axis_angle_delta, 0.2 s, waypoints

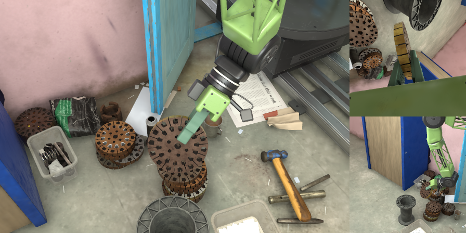R 762 -44 282, 65 -28 -71, 76 37 54, 14. Camera 1135 138 880, -56 -29 -78, -47 88 0

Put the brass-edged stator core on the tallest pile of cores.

position: -2.8 -1.3 -2.4; rotation: 0.82 -0.49 -0.31 9.2; gripper: 0.0
